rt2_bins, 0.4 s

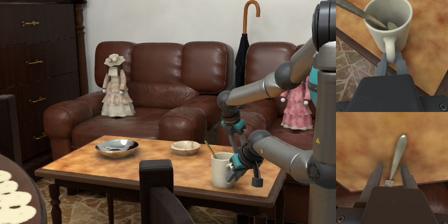R 380 -528 471, -14 -37 -92, 93 -37 1, 36. L 318 -170 497, 47 -55 -69, -76 -65 0, 14. Camera -9 1113 1007, 38 -90 -22, -93 -38 -3

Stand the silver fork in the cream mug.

0 128 128 123 129 128 129 141 128 128 128 128 128 128 250
